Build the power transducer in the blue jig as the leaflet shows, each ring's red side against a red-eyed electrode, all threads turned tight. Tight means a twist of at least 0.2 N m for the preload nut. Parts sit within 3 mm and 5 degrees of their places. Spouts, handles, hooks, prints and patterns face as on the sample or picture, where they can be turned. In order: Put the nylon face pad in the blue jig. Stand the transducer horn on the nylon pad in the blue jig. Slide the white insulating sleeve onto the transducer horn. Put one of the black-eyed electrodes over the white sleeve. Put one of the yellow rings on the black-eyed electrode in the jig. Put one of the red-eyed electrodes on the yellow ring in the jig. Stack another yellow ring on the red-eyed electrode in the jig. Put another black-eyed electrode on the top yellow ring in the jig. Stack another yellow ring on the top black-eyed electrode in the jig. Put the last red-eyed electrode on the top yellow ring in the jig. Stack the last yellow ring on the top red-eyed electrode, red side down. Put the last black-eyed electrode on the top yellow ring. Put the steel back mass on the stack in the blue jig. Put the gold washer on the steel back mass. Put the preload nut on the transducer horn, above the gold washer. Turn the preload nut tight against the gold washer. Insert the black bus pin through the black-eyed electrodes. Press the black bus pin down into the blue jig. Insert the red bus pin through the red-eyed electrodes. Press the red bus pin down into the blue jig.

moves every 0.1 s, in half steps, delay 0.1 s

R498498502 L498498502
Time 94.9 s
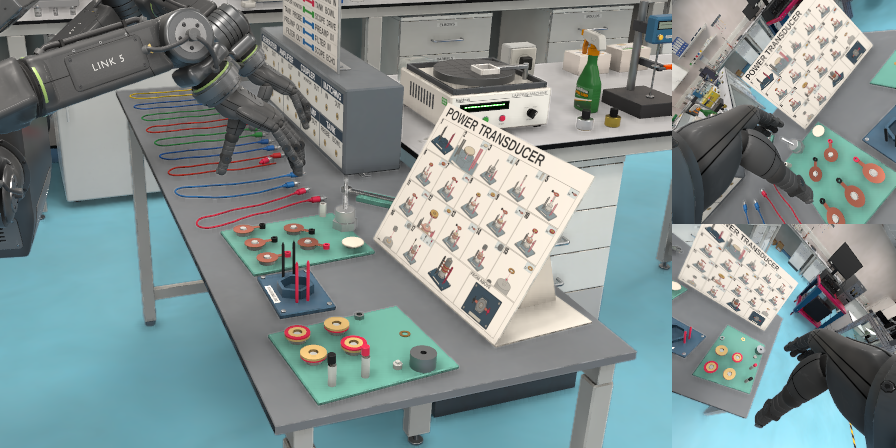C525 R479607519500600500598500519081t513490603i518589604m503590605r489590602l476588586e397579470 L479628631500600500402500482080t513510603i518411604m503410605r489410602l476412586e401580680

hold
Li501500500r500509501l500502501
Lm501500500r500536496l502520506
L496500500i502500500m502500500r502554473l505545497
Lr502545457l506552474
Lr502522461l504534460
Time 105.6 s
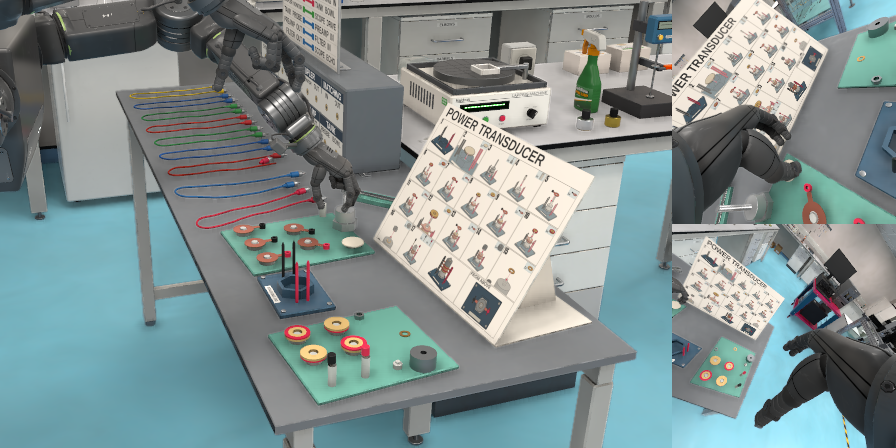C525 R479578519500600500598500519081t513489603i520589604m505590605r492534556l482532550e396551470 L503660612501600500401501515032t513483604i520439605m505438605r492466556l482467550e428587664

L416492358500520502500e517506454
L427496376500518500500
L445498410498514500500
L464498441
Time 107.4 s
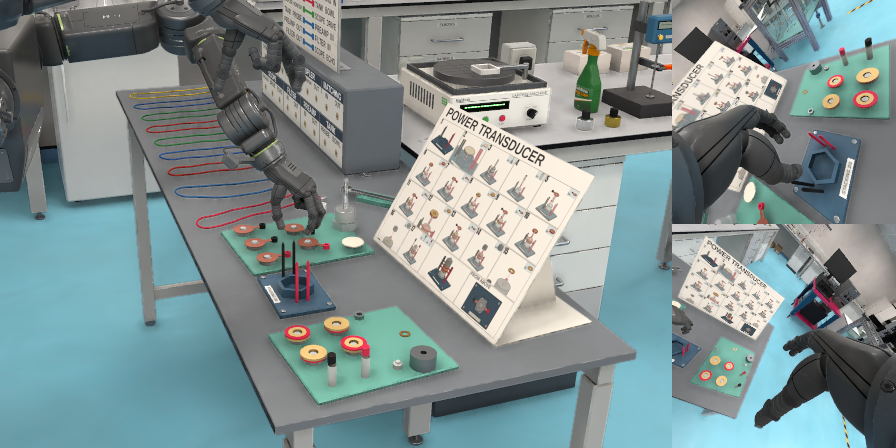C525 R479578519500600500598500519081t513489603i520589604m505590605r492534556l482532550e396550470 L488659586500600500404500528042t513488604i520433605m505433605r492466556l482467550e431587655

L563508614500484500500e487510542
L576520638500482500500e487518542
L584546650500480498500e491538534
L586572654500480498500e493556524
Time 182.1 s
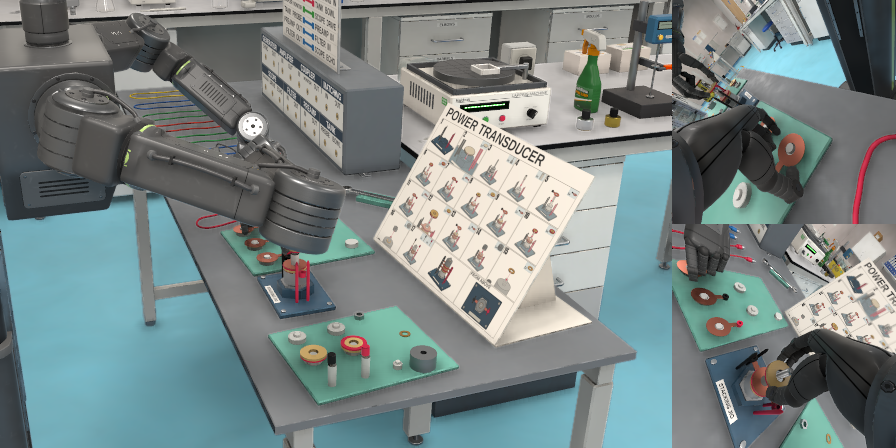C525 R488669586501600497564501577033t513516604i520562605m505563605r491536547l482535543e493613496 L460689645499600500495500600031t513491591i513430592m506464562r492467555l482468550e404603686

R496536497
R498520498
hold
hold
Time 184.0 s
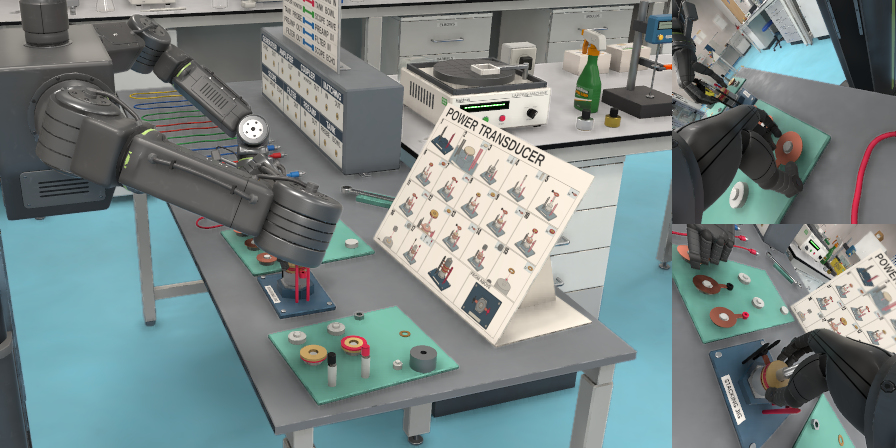C525 R488675586502600497564501577037t513515605i520564605m505564605r491536547l482535543e492618496 L460690645500600500495500600023t514486591i513436592m506464562r492467555l482468550e404604686

Rt500493500i500507500m500507500r500500501l500500501 Lt500500499i500501500
Rt500492500i500507500m500507500r500497503l500498504 Lt500500499i501503499
Ri500506500r500498505l500499503 Lt500498499i500504498m500500497r500500498l500500498
Rr500499503l501498505
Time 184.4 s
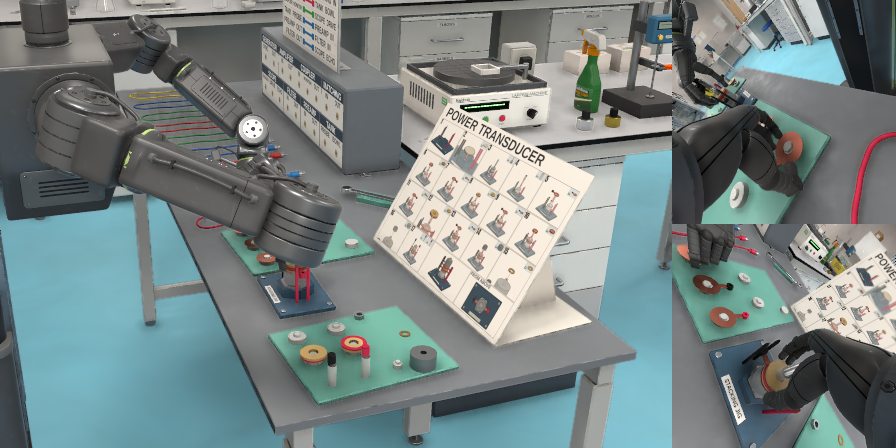C525 R488675586502600497564501577050t513508605i520570605m505571605r491534549l481534545e492618496 L460690645500600500495500600022t513486590i514438592m506464562r492467555l482468550e404604686

Rr500500502 Lt500496499i500504499r500500497l501500498
Rr500500502 Lm500500497l501500498
R498494500 L498498498t501496500i501504500r500500498
R498480500r500500502l500500501e506484501 L498490498m500500497r500500498l500500498
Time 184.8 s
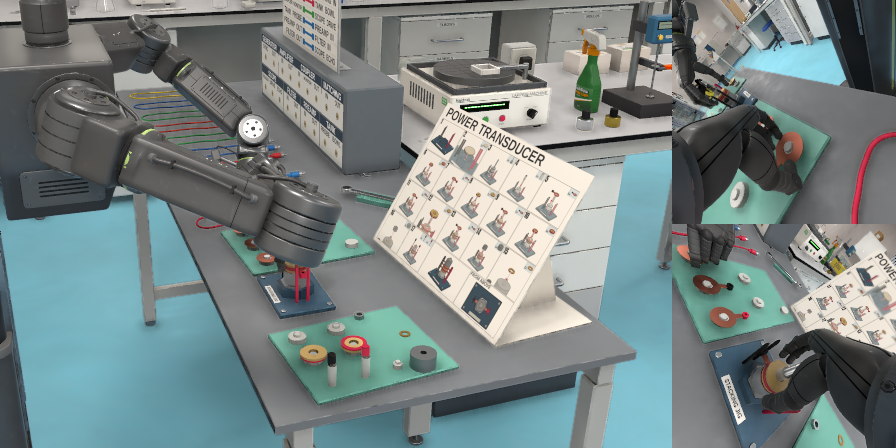C525 R488675586502600497564501577054t513506605i520572605m505572605r491534552l482533549e492618496 L460690645500600500495500600020t513484590i514439591m506464558r492467552l483468547e404604686

R498462498r500500502l500500501e507476495 L498472498i501505499m500500497r500500498
R502438490e508460489 L499438494500496498500
R509428475500502500500r500500502e504456470 L506406483500488498500
R526440444502506500500e492454439 L517380458500472500500m500499499r499499499l500499499
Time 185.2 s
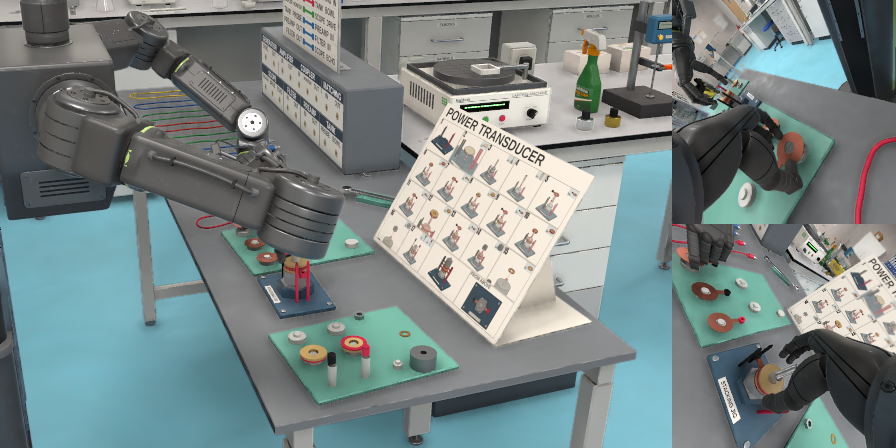C525 R488669585502600497564501577054t513506605i520572605m505572605r491534554l482533550e493615496 L461684645500600500494500600020t514484591i514440592m506464555r492467550l483468546e403602686

R544464411502510500500 L530374431500452500500
R564484376502514500500 L544380401500432500500e509434498
R574500356502514500500 L552400384500418500500e533436490
R577518352502516500500 L555432380498414500500i500504499r500499499l500499499e559440481
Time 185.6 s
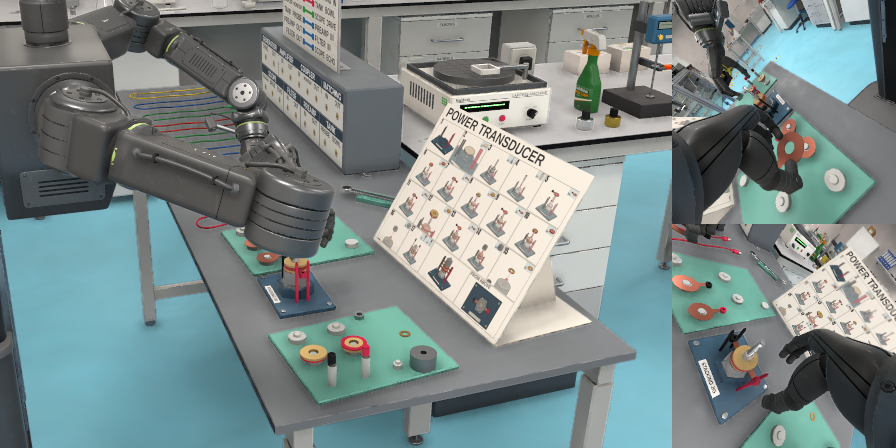C525 R497663569501600498568500573054t513506605i520572605m505572605r491534556l482533550e488607478 L467665632500600502464498593020t514484591i514440592m506463554r491466550l482467545e401591687

R571536359502514500500 L550462384498418500500e584444468
R565552370502514500500 L548482385496420499500e598466460
R561564380502512500500 L548492383496420499500e604502458
R554568395502512500500 L553496380496416497500e617538444
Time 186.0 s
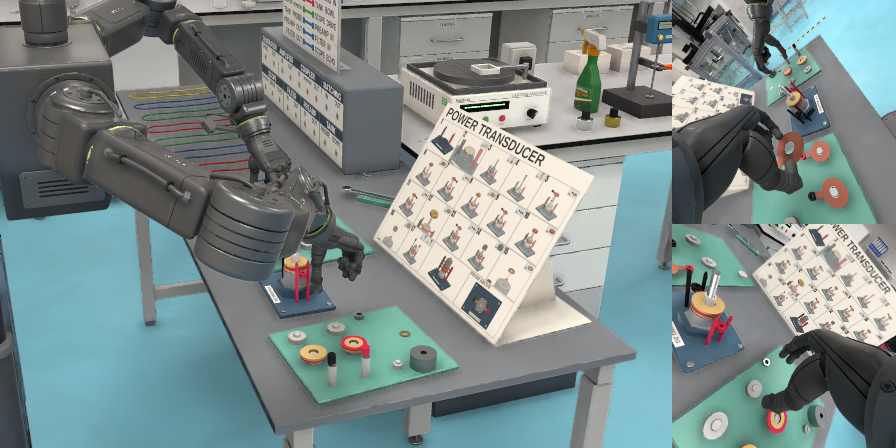C525 R506669551501600500573500569054t513506605i520572605m505572605r491534556l482533550e479605464 L474660617498600503432497573020t514484591i514439592m506463554r492465549l482466544e410585684

R539556420 L560496373497408495500e633554427
R525538448500506500500 L564496372497406493500
R512520472 L561496380497410493500
L549496398497424493500
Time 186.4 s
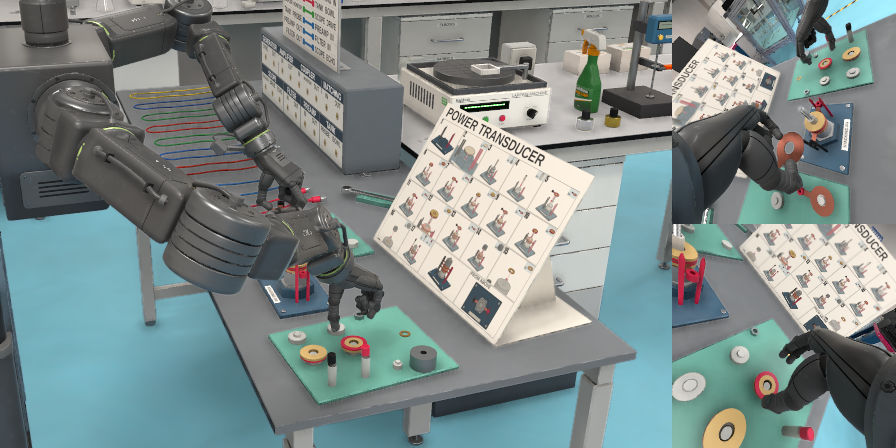C525 R513677539500600500576500565054t513506605i520572605m505572605r491534556l482533550e472605457 L482660599498600502406497535020t514484591i514439592m506463554r492465549l482466544e430590674

L533498427499444496500e583522413
L517498455499466496500e551504439
hold
hold
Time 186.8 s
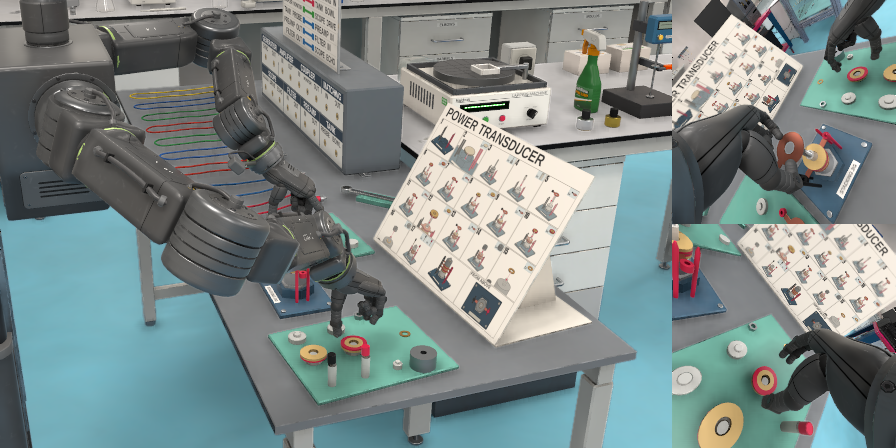C525 R513678537500600500576500565054t513506605i520572605m505572605r491534556l482533550e471605457 L488660587500600500400500506020t514484591i514439592m506463554r492465549l482466544e444595660

hold
hold
hold
hold
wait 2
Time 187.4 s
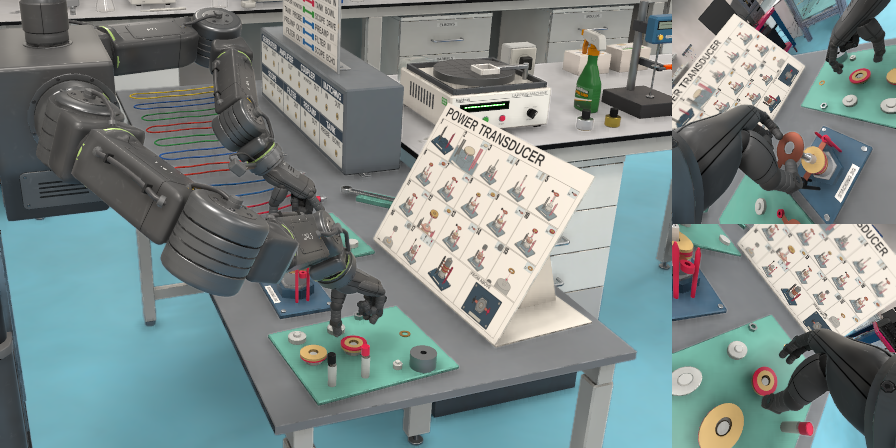C525 R513678538500600500576500565054t513506605i520572605m505572605r491534556l482533550e471605457 L488660586500600500400500504020t514484591i514439592m506463554r492465549l482466544e446594658

hold
hold
hold
R497498505 L497500504
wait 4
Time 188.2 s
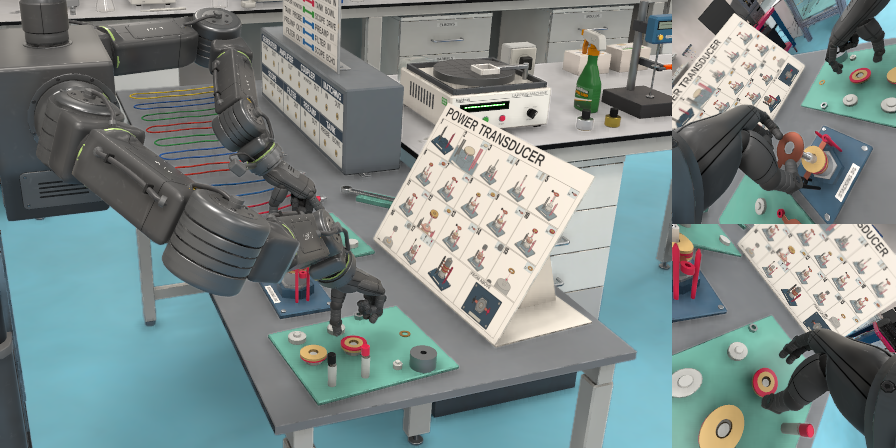C525 R513678538500600500576500565054t513506605i520572605m505572605r491534556l482533550e472606457 L488660587500600500400500504020t514484591i514439592m506463554r492465549l482466544e446594659

R496502501t500501500i500499500m500499500 L497500504498498502500
R497508504t500504500i500497500m500498500r500500499 L499506504495498503500
R497518504t500501500i500499500m500499500r501500500 L499518504
R497530504r501500500 L497534504
R498538502r500500501 L497552504
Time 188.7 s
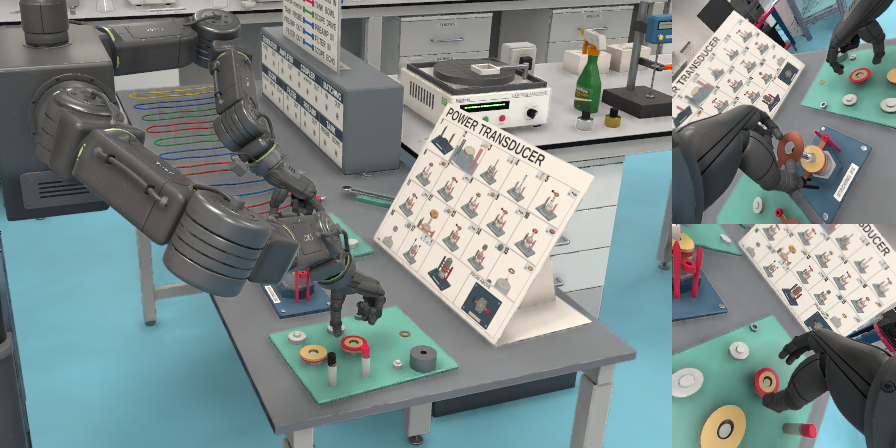C525 R513680538500600500576500565050t513508605i520571605m505571605r492534555l482533550e472607458 L488661587499600498400499504020t514484591i514439592m506463554r492465549l482466544e445596659

R498542500r499500500 L498562502
R498534500 L496566501e501542494
R498522502 L496562501e502538492
R496510501 L496546501e502528492
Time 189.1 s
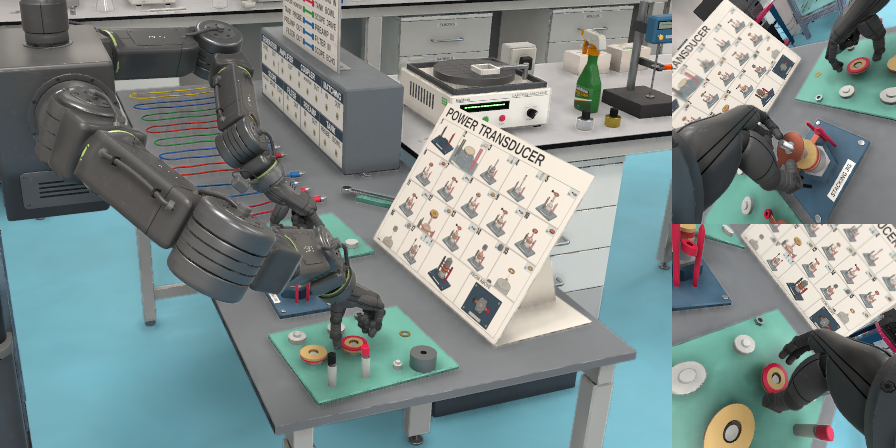C525 R513685538500600500576500565051t513507605i520571605m505571605r491534556l482533550e473609459 L489669587498600498400499504020t514484591i514439592m506463554r492465549l482466544e445601659

R496504501 L498530502e501518496
L498514502e501510496
Le500504498
hold
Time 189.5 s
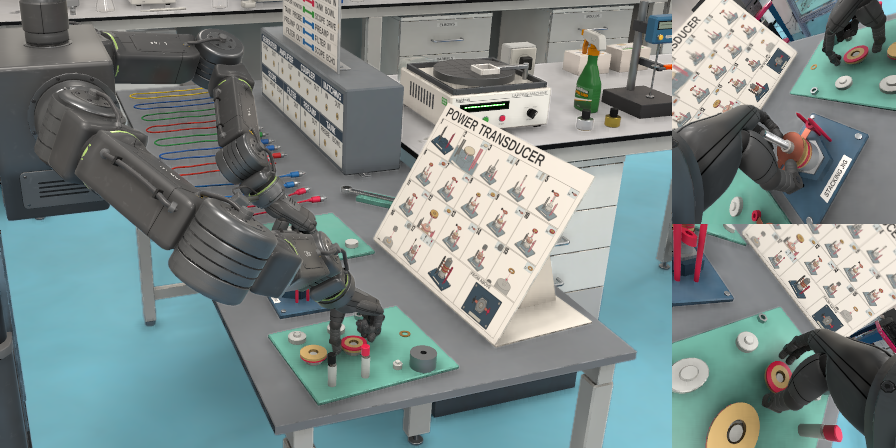C525 R513687538500600500576500565051t513507605i520571605m505571605r491534555l482533550e473609459 L489676587499600498400499504020t514484591i514439592m506463554r492465549l482466544e445605658

L498500502
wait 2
Rt500505500i500495500m500495500 Lt500498499i500502499
Rt500511500m500490500 Lt501500500i500501500
Rt500510500i500495500m500495500 Lt500501500i500499500
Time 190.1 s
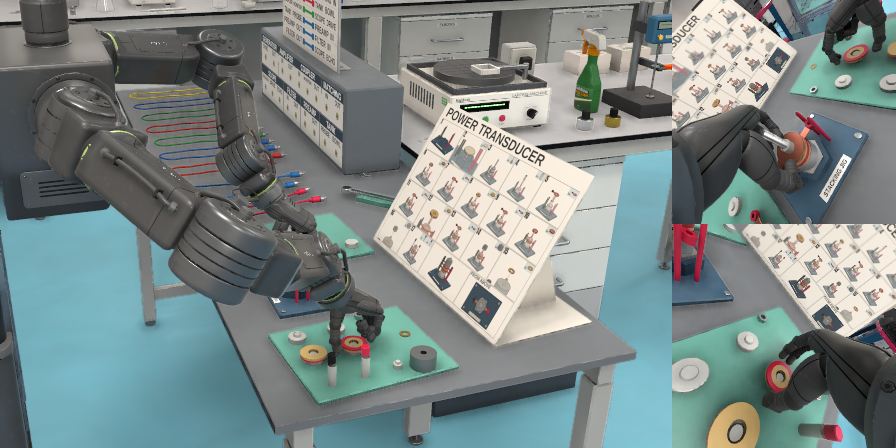C525 R513687538500600500576500565050t513508605i520570605m505570605r491534555l482533550e473609459 L488676587499600498400499504020t514484591i514439592m506463554r492465549l482466544e445605658

Rt500504500i500495500m500496500 Lt500502500i500498500
Rt500498500i500495500m500501500 Lt499503500i499497500
Rt500501499i499500500m500499500 Lt499504500i499496500
Rt500506499i500499500m500498500r500500499 Lt499507501i499492500m500501503r500500502l500501502
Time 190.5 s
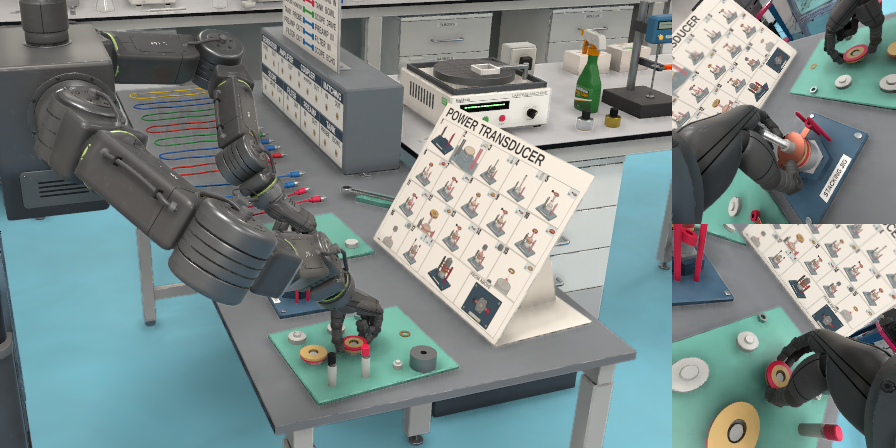C525 R513687538500600500576500565038t513514605i520564605m505565605r491534555l482533550e473609459 L488676587499600498400499504023t514486591i514438592m506463554r492465549l482466544e445605658

Rt501511498i499498499m500495499r500500497l501500498 Lt498505500i499494500m500500505r500502503l501502502
Rt501512498i500496499m500494498 Lt499503500m500501506r500501505l500501504
Lm500500505
R498492502t500512499i500495500m500493499r500500498l501500498 L498494502l500500503
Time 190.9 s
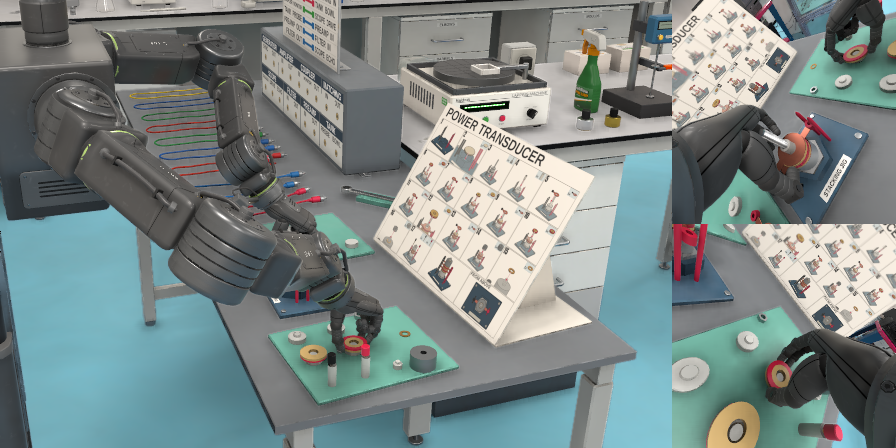C525 R513687538500600500576500565035t513516604i520563605m505564605r491534553l482533548e473609459 L488676587499600498400499504032t512492592i513431592m506463558r492467552l482467546e445605658

R498478502t500512498r500500498 L498486502m500500502r500500502
R497452505r500500498l500500498 L498462502
R491416515r500500498l500500498 L496432501l500500501
R478386536500502500500 L494402509e493436517
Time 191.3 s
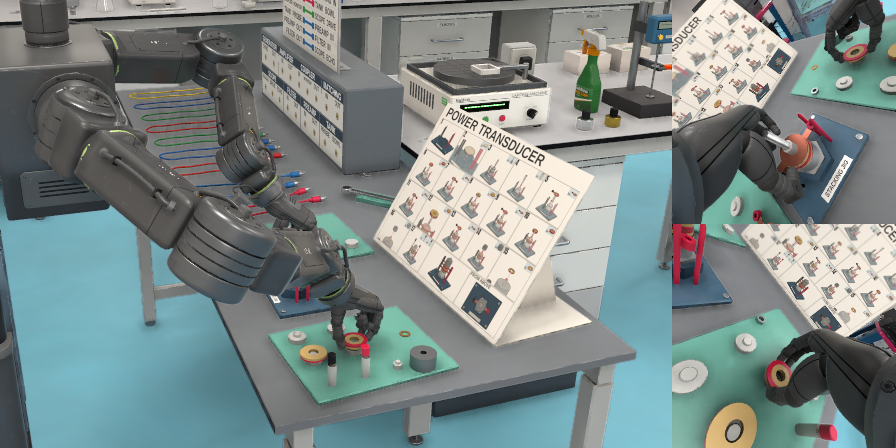C525 R513684538500600500576500565035t513516604i520562605m505564605r492533551l483533546e473608458 L489674587499600498400499504032t512492591i513431592m506464562r492467555l482467549e445604658

R462368568500504500500r500500498l500501498 L491382525
R443372603500506500500e553476551 L483380554
R428390632498506500500 L472390588
R419422649498508500500t501511498r500501499l500501499 L463416621
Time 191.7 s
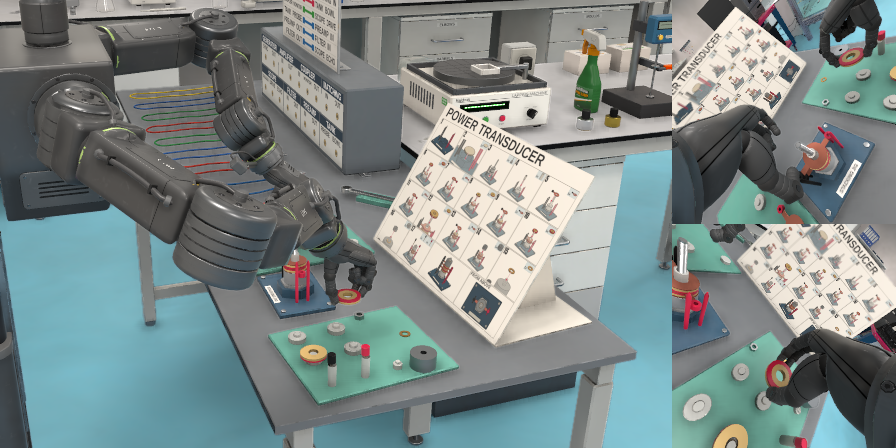C525 R509666547500600501577499563035t513516604i520563605m505564606r492533549l482534544e475604460 L488658590499600498400499503032t512492591i513431592m506464562r492467555l482467550e442594662

R413454658498508500500e599504657 L457446644502500498500e368462598
R414476654500508500500e592488673 L452472656e350482596
R418490643500506500500e576464681 L450488659e338496586
R434494613500506500500r500501499e554452658 L451496651e339506572
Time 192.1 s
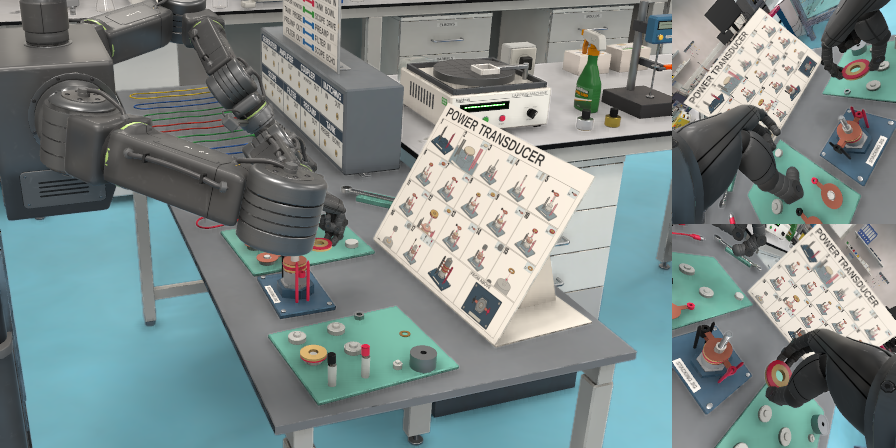C525 R495657573500600500580500560035t513516604i520563605m505564606r492534548l482535543e493603488 L481648613500600499400500504032t512492591i513430592m506464562r492467555l482467550e418586681

R454498578e532456613 L456498636
R473498544e514470572 L464498607
Re505484534 L476498571502500498500
L486498538
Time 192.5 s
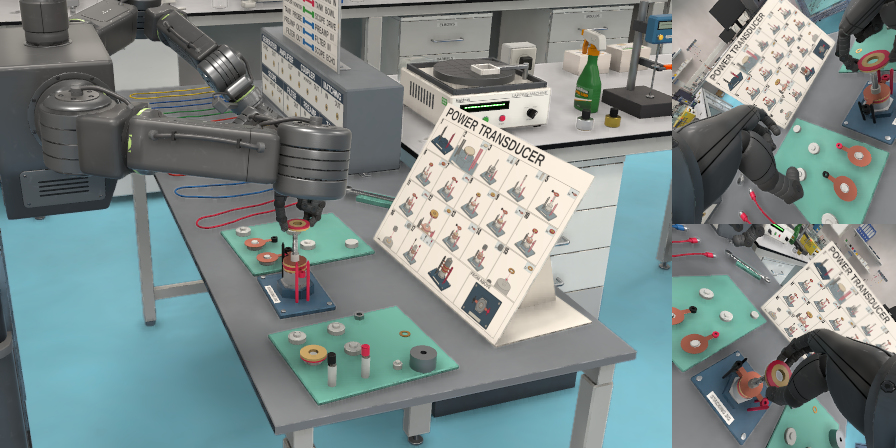C525 R488656586500600499581500558035t513516604i520563605m505564606r492535547l482535543e497597503 L475647634500600499400500504032t512492591i513430592m506464562r492467555l482467550e398588688

hold
hold
hold
hold
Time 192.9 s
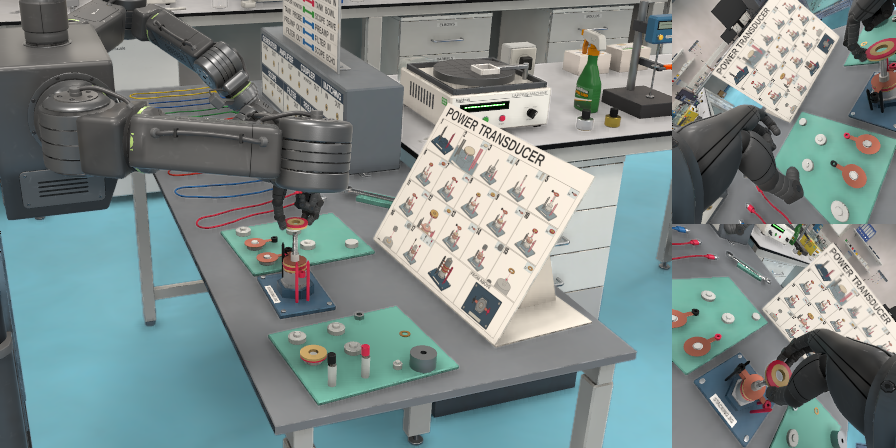C525 R488656586500600500581500558035t513516604i520563605m505564606r492535547l482535543e497597503 L474647637500600500400500504032t512492591i513430592m506464562r492467555l482467550e395588688

hold
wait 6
R499500496 L499498496
hold
hold
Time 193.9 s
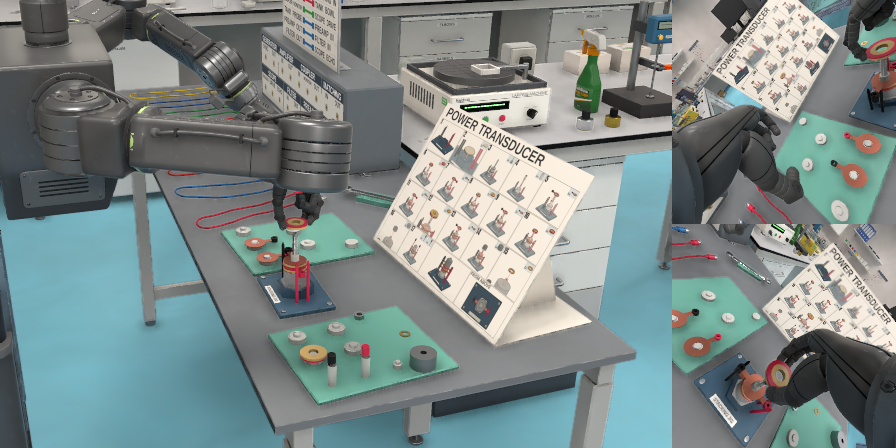C525 R488657586500600500581500558035t513516604i520563605m505564606r492535547l482535543e497597503 L474647637500600500400500504032t512492591i513430592m506464562r492467555l482467550e395588688

hold
hold
R496502499500500498500e501494506
R494508499501500496500e502488509
R494522499e503486517
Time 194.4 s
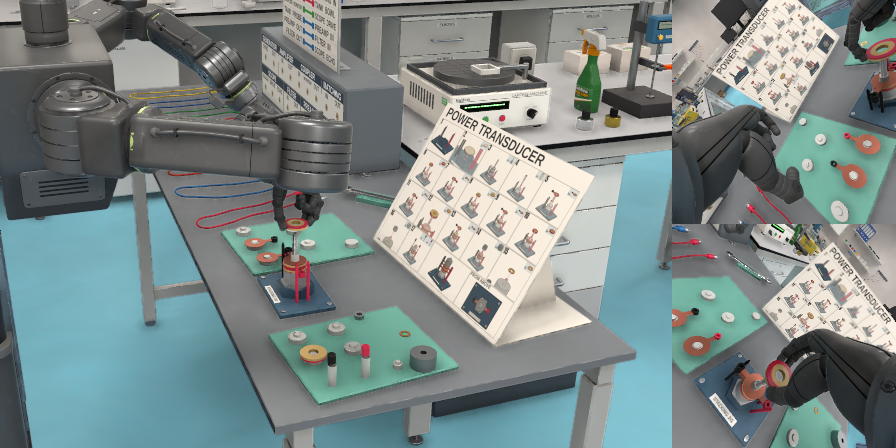C525 R488657586500600500581500558035t513516604i520563605m505564606r492535547l482535543e497597503 L474647637500600500400500504032t512492591i513430592m506464562r492467555l482467550e395588688

R496536497e502490519
R498552498500500498500e504496523
R498562498e502510521
R498566498e500526520
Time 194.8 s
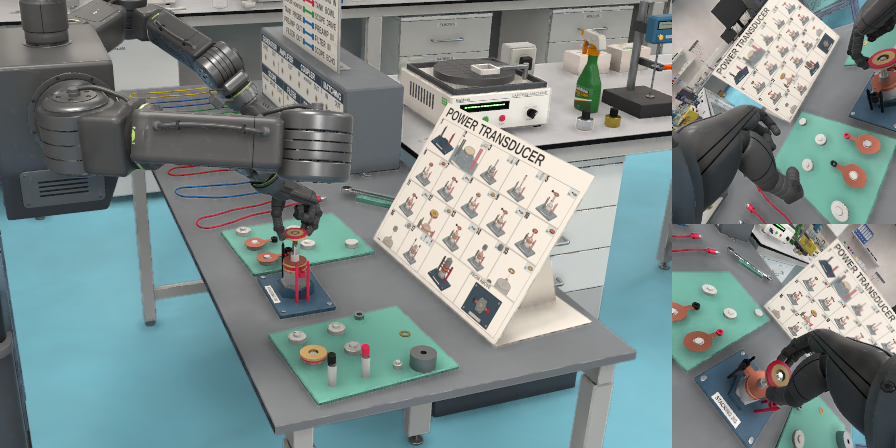C525 R487663586502600500581499558035t513516604i520563605m505564606r492535547l482535543e497595505 L474647637500600500400500504032t512492591i513430592m506464562r492467555l482467550e395588688

R498560498e499534516
R498546498e501526506
R498528498
R498514498
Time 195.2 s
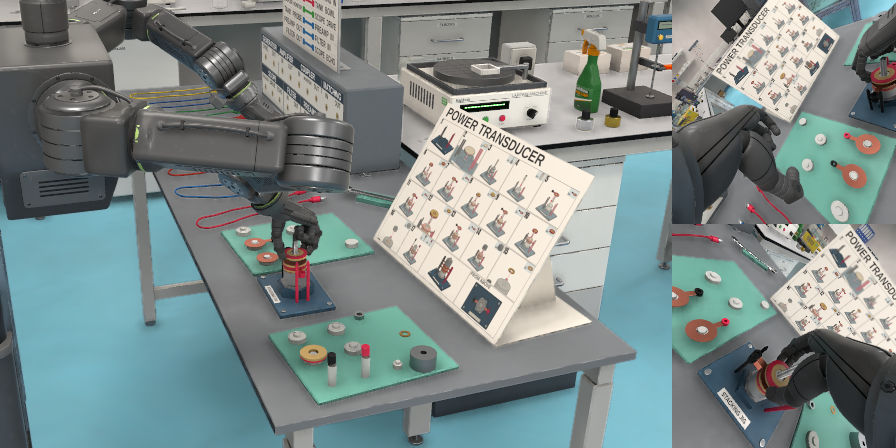C525 R487672586502600500581499558035t513516604i520563605m505564606r492535547l482535543e497599508 L474647637500600500400500504032t512492591i513430592m506464562r492467555l482467550e395588688

hold
hold
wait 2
R498498498t500506499i500498499m500496499 L499500496500496500500
R498496498t500499500i500499500m500499500 L498500491500490500500
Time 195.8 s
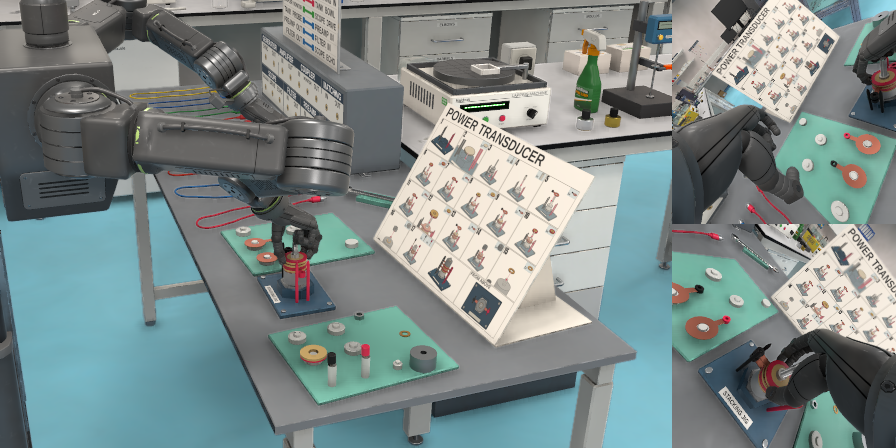C525 R487673586502600500581499558035t513516604i520563605m505564606r492535547l482535543e497600508 L474647637500600500400500504032t512492591i513430592m506464562r492467555l482467550e395589688

Ri500501500m500501500 L498504479500472502500
R498494498t500499500i500502500m500502500 L497510467500454502500
R498486498t500499500i500503500m500503500 L495530452502432502500e606502472
R501470496t500498500i500503500m500503500 L495552442502418500500e640498455
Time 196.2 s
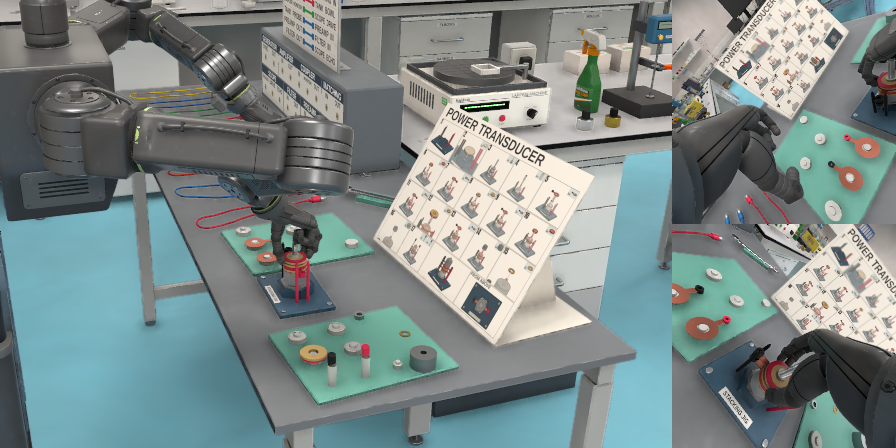C525 R487673586502600500581499558038t513514605i520564605m505566606r492535547l482535543e497600508 L474648635499600500400499492032t512492591i513430592m506464562r492467555l482467550e399589687

R504438491t500492500i500508500m500507500r500499503l500500501 L495580432500408500500e679470420
R510408482m500505500l501498503 L494600429500404498500e707438372
R524386454l500498505 L493610433502402498500e712430328
R540380422r500500505l500499502 L493610442505402497500e689454310
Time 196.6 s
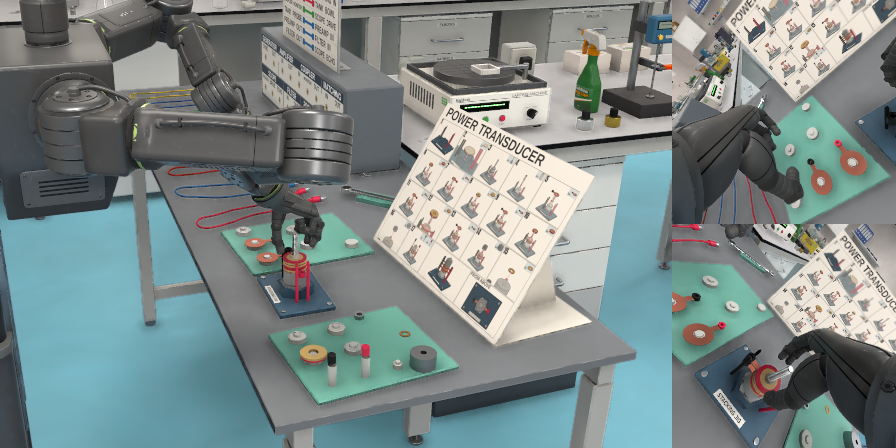C525 R488665585502600500581499558050t513509605i520571605m505572606r492534549l482534544e497595506 L473659625498600498414497450032t512492591i513430592m506464562r492467555l482467550e423586678

R557402389500500502500l500500501 L494602448507408497500e648494324
R567430369l501500501 L493588452505420497500e605524354
R568460367r500500502l501499502 L493564462502442498500e566530397
R563480380502500502500 L495542474500462498500
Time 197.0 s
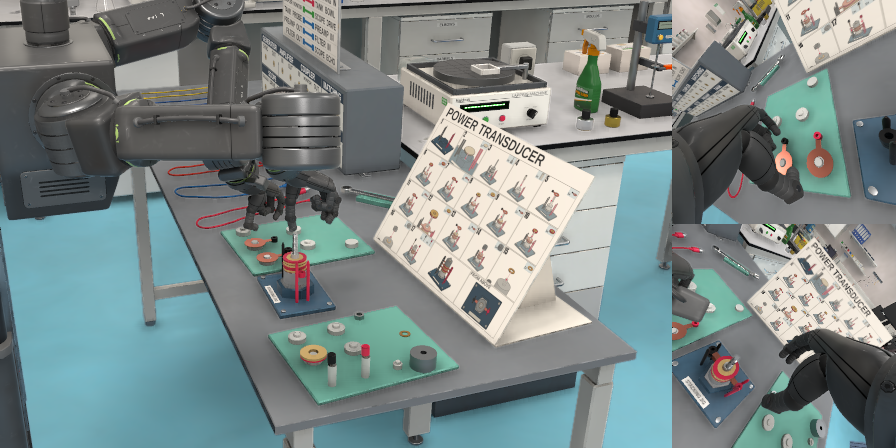C525 R496650571501600500581499558054t513506605i520572605m505572606r492534554l482533547e492584486 L473676617499600500448499415032t512492591i513430592m506464562r492467555l482467550e449582651

R546492411 L496522487
R530498443l500500501
R514498470
hold
